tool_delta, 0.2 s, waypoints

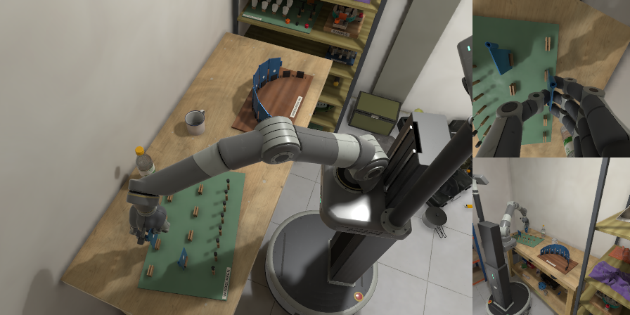R -293 1177 486, -13 99 2, -98 -13 14, 0, tips 0 -12 175, 30 8 177, 0 8 177, -30 7 178. Base. Camera 1338, 0 83 55, 100 0 0

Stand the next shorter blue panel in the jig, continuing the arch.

R500500501500500500500t500515493i500492497m500493497r500491496 B500500500
